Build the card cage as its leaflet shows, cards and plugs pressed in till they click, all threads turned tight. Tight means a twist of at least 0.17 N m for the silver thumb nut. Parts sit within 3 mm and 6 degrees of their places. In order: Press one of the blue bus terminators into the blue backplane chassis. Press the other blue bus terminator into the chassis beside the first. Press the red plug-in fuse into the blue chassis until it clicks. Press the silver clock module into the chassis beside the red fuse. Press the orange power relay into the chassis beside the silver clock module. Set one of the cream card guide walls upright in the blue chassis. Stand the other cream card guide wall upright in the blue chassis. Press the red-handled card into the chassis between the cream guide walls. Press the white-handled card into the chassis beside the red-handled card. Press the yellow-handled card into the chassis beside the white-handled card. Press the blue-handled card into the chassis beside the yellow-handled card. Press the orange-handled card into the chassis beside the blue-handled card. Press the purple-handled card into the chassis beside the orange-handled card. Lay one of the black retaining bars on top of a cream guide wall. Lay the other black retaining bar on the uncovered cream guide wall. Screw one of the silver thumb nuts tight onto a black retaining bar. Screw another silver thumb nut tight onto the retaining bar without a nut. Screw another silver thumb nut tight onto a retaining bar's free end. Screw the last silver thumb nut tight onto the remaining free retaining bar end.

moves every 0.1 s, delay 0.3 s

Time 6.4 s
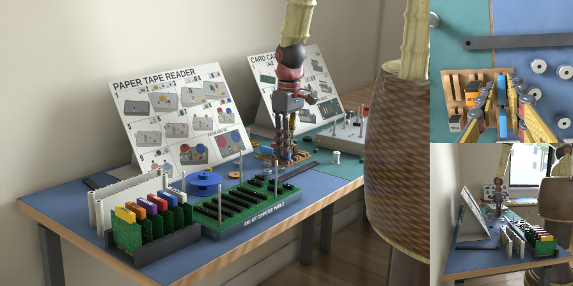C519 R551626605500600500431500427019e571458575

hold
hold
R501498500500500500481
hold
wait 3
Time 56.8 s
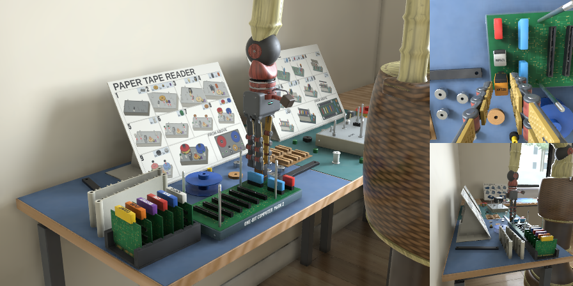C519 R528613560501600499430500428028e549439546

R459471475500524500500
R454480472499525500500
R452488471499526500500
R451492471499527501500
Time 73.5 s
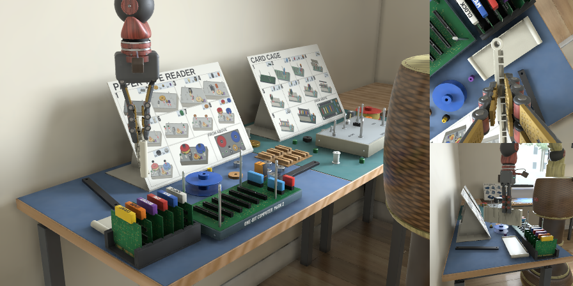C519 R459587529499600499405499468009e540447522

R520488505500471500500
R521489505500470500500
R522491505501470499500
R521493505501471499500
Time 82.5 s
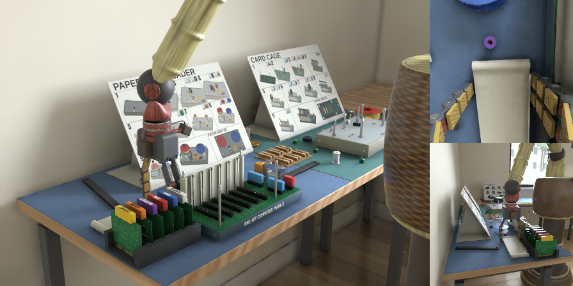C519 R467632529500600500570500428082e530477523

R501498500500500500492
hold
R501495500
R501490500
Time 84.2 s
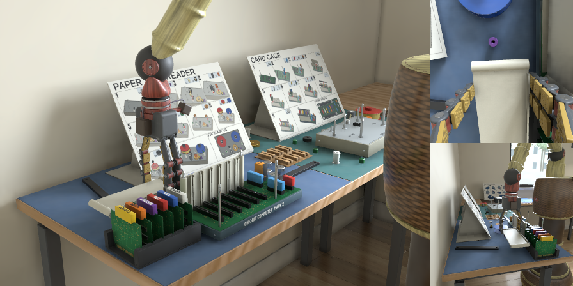C519 R467619529500600500570500428081e533467523

R502487500
R502475500500500501500
R501462500502500503500
R503458500504500504500
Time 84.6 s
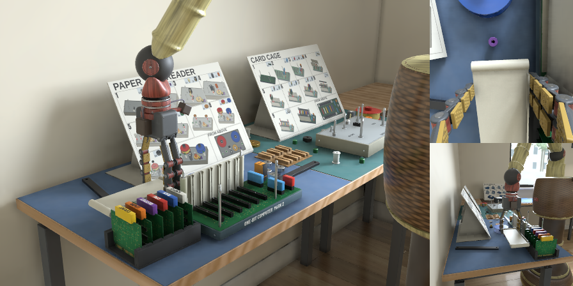C519 R467618529500600500570500428081e533466523

R506459500508500507500
R510465501511500509500
R514471500512500511500
R518475499512500511500
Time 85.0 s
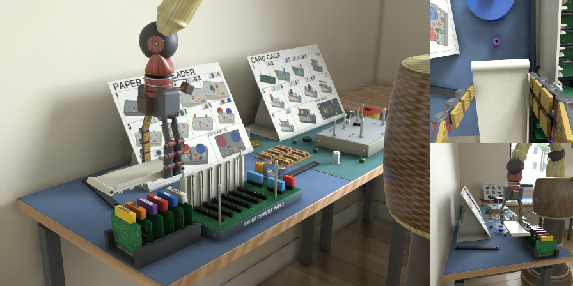C519 R468603529494600506570509429081e539451520

R521480498511499511500
R524484499511499511500
R525488498512499512500
R525489498512500512500
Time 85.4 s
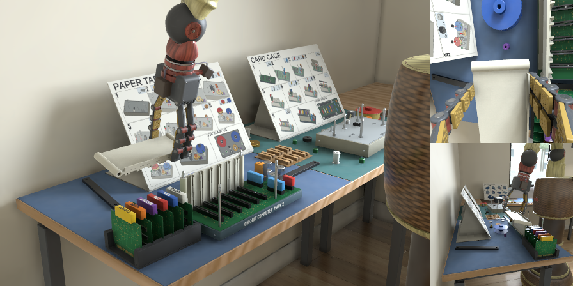C519 R474593529478595522567531433081e550440513

R525491498512500512500
R525493498511500512500
R525495498511500512500
R525495498511500512500
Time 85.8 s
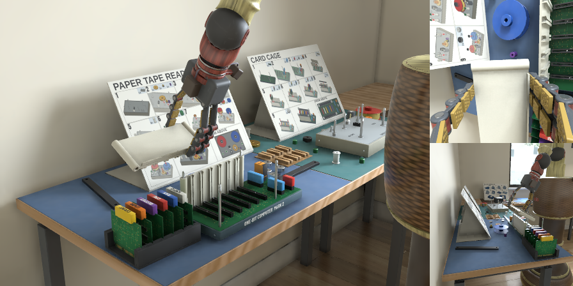C519 R484589528463585537560553440081e566441507

R525496498511499511500
R526496497512499511500e513515486
R525496497512500512500e504514484
R525497497511500512500e499515482
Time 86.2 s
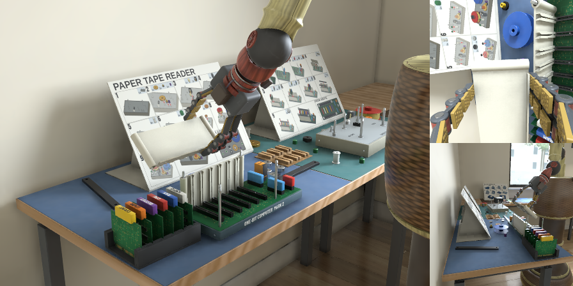C519 R494587527449570550550571451081e579446502

R525497497511500512500e496517481
R526496497511500512500e494520479
R527496497512499512500e491522476
R527495497512499512500e490525474
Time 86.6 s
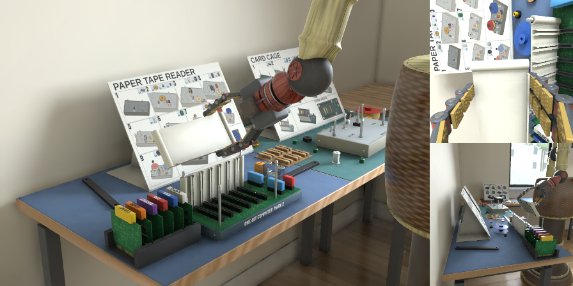C519 R504586525438552559537586464081e581452495

R528495497512500512500e490527473
R529495497511500512500e490529472
R530495496511500512500e490531470
R531496497511500512500
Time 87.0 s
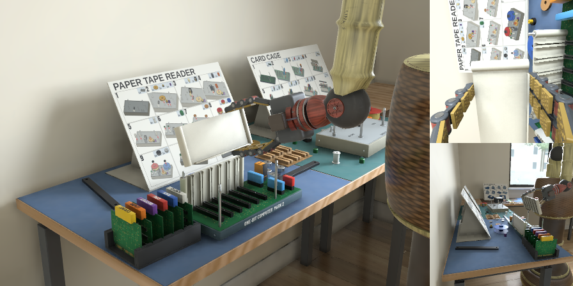C519 R515585524431530566521596479081e578461486

R530503497511500511500
R527510498509500509500
R518518499505500506500
R507521500e488531486
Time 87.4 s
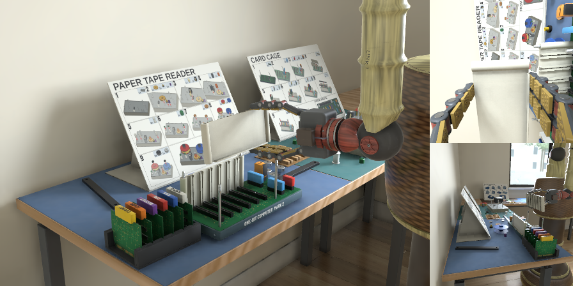C519 R525584522427510568507600493081e576470477

R501514500500500500500e487517490
hold
hold
hold
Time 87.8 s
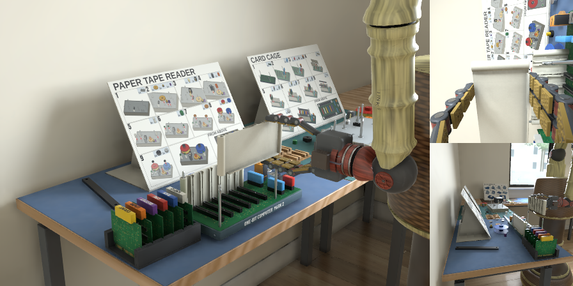C519 R531591522427500568500600500081e576486470

hold
hold
R500499500
hold
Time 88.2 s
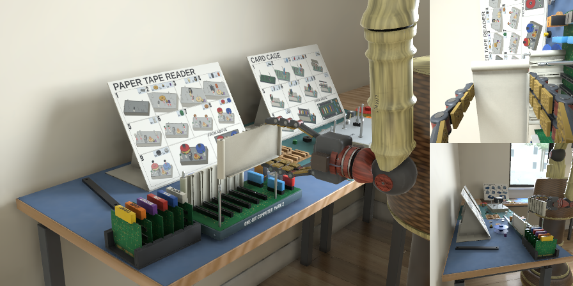C519 R531592522427501568500600500081e574487469

hold
R501498500
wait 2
R501502501
R500506501500501501500
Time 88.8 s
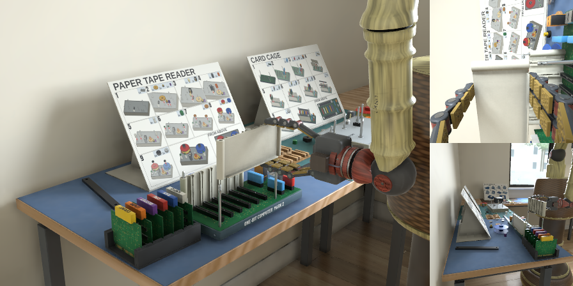C519 R531592522427501568500600500081e574488469

R501505501
hold
hold
R502498501
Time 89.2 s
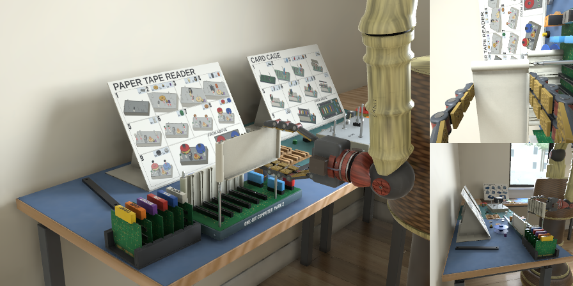C519 R530594522427500569500600500081e574489469

hold
hold
hold
hold
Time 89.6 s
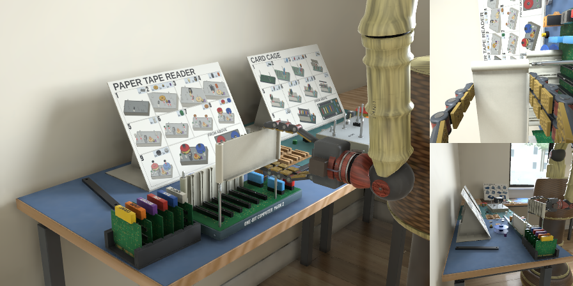C519 R530594522427500569500600500081e574490469

hold
R502500501
R502503500501500501500
R502504500
R501504500
R501505500
R502507501
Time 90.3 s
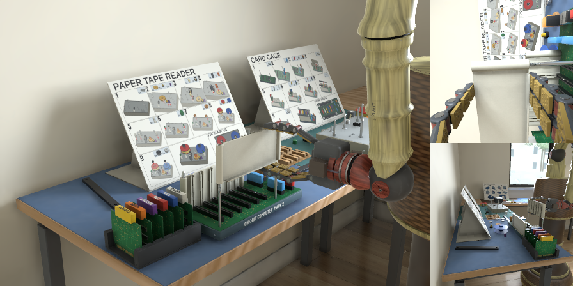C519 R531596522427499569499600501081e573493469

R501510500
R501512500
R501515500
R501516500
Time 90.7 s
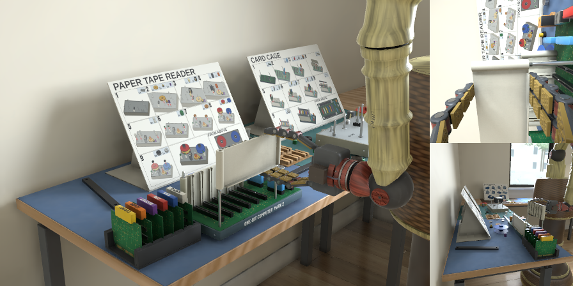C519 R531599522427499569499600501081e573496469

R501517501
R501516501
R501515500
R501514500
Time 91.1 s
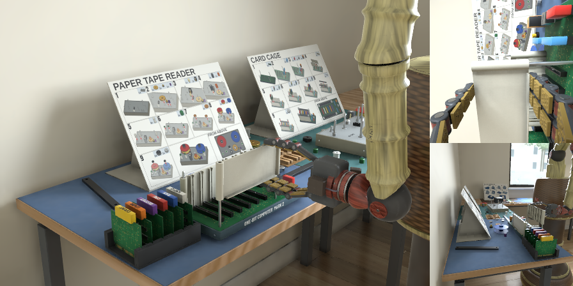C519 R530606522427499569499600501081e573504468

R501508500
hold
hold
hold
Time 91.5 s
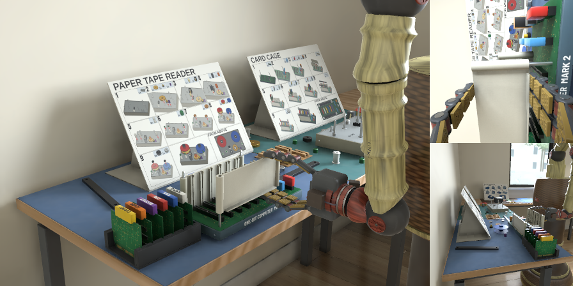C519 R530613522427499569499600501081e572510468

R502498501500500500521
hold
hold
hold
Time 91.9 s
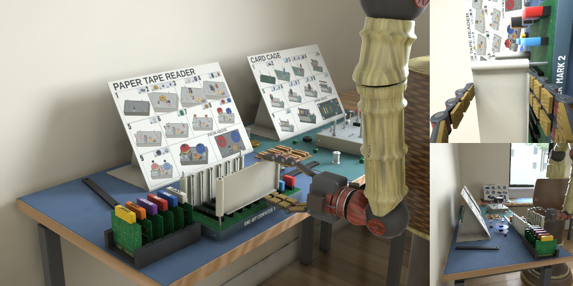C519 R531613522427499569500600501081e572509468

hold
hold
R502498500
hold
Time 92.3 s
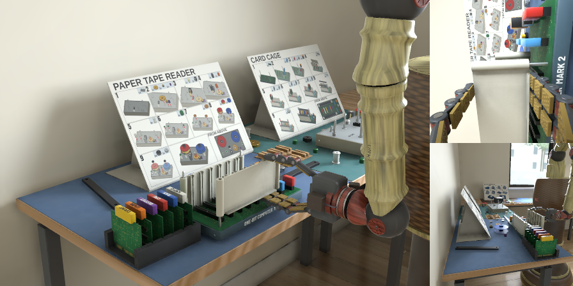C519 R530613522427499569500600501087e572509469

hold
hold
R501498499499500500500
R499499501496500496500
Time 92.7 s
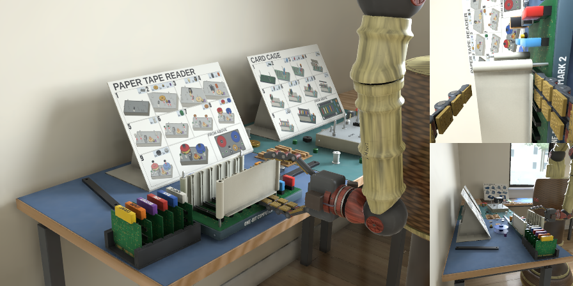C519 R531613522427500569500600500102e573509468

R498499502492500492500
R498499503490500490500
R498499503489500489500
R498499503488500488500
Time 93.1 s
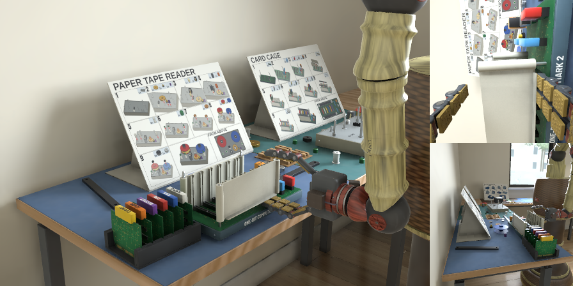C519 R530613522428505569504600497102e572507468

R498500503488500488500
R498501503488500488500
R498502504488500488500
R497502504488500488500
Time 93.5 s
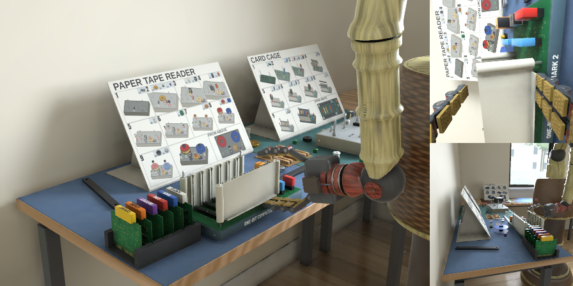C519 R529614523431531565523595479102e570488474

R497502504489500488500
R497502503489500489500
R498502503490500490500
R500502502492500492500
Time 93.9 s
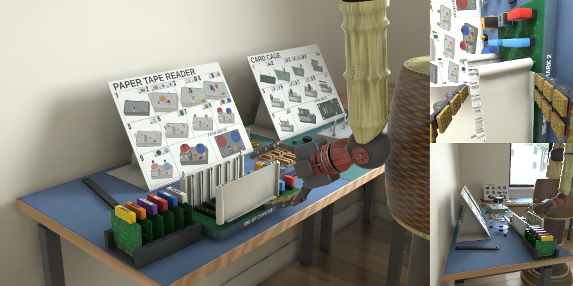C519 R527615525438553558539585464102e568474484

R502501500494500494500
R506495495
R508488492499500499500
R508489494
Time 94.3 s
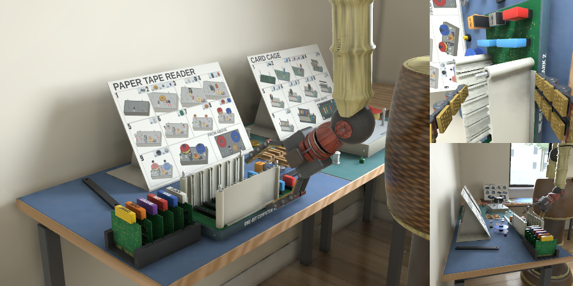C519 R527617526446567551549574454102e567466491

hold
hold
hold
hold
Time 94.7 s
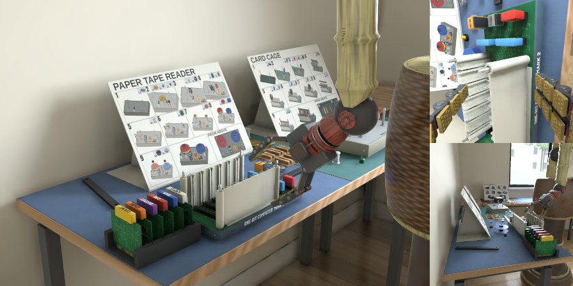C519 R529614523446568550549574454102e569462490

R506481492499500499500
R509464484498500498500
R503452479494501495500
R493452479491501491464
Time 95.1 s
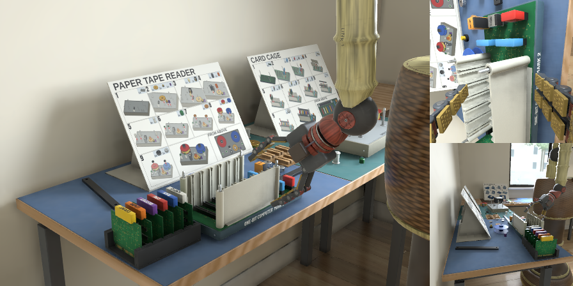C519 R530612523447568550550573453102e570460489

R478455479489501489500
R468463480489501488500
R461472481489501488500
R459478482489501489500
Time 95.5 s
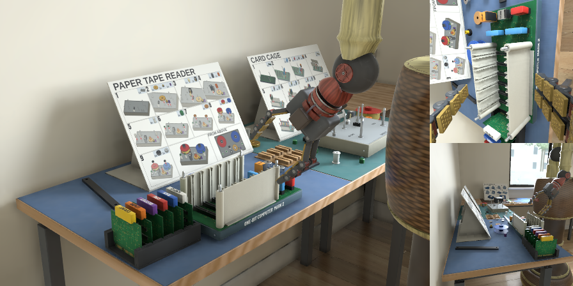C519 R529595515453577543556564447102e577442490

R461484484489501490500
R464488486490501491500
R466492488491501491500
R467494489492501492500
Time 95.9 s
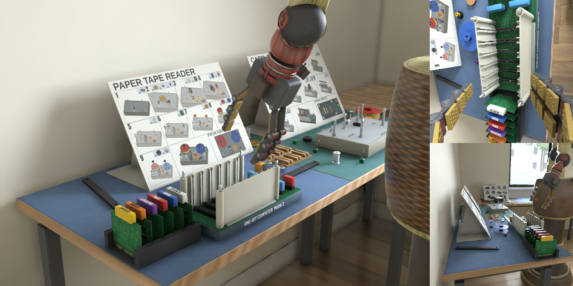C519 R512585507468590531564545437085e573426495

R468496490492500493500
R466497489492500493500
R463498487491500492500
R460501485490500491500
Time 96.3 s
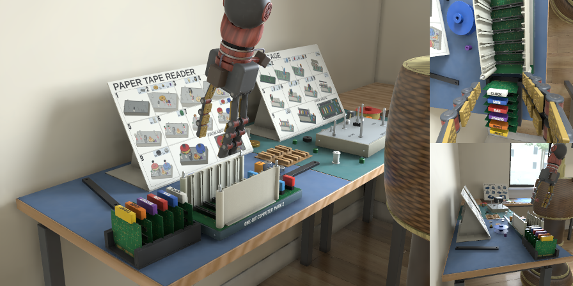C519 R496583501482597518568526431066e558423498

R458505485490501491500
R460508486491501492500
R471511489494500495500
R484511493
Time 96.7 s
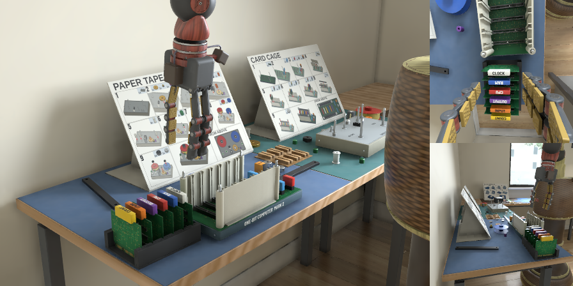C519 R479584496495600506570507429066e548432501

R496506497499500500500
R501500499499500501500
hold
R501498501
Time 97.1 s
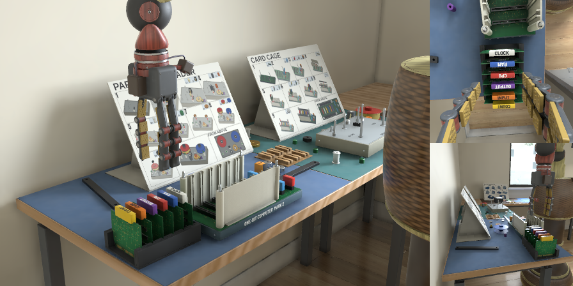C519 R470589492501600500570500428066e541441501

R500501501
R501508499
R502516498500500501500
R502523497
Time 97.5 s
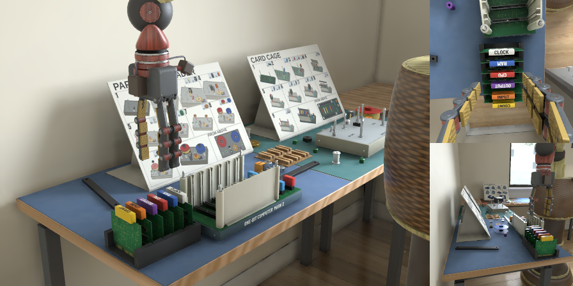C519 R470589493500600500570500428066e541441502

R502526498499500501500
R502525499
R501520500
R502516500
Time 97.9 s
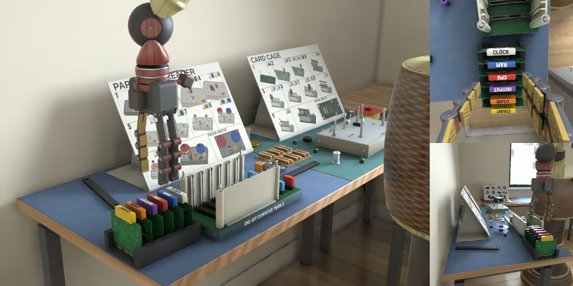C519 R470597492500600500570500428066e539445501

R502512500
R502511500
R501509500
hold
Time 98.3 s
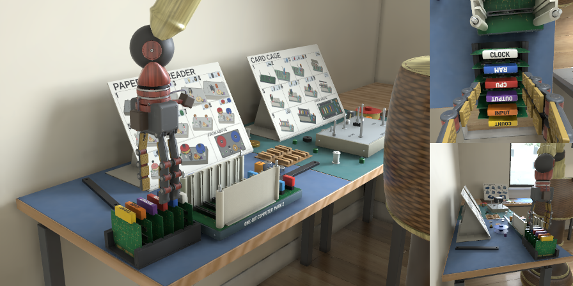C519 R470607491499600499570500428066e535453501

hold
hold
hold
hold
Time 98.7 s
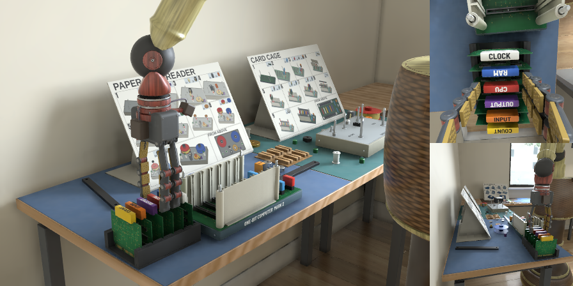C519 R470609491499600499570500428066e534455500

R501499500500500501460
R501499500500500501460
R502498500500500500460
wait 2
R501498501500500500460
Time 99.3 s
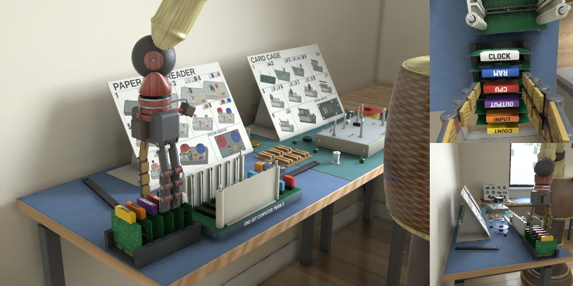C519 R470610491499600499570500428066e534455500

R501498501500500500460
R501498500500500500490
R502498500500500500490
R502498500500500500490
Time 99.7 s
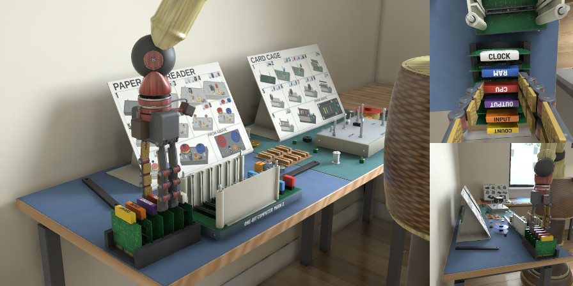C519 R470609491499600499570500428053e534455500

hold
R501491500
R501481500
R501466500
